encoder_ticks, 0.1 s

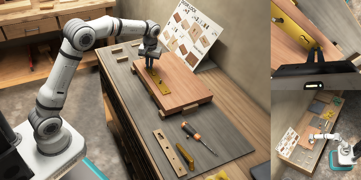R joints 9 29 83 0 68 147, 637 -89 102, 0 0 -100, -41 91 0, 8. Torso joints 368. Camera -129 -703 886, 52 49 -70, 68 -73 0
2147,2378,2994,2047,2820,3721,8,368

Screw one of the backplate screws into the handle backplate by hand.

2147,2382,2991,2046,2819,3760,0,368
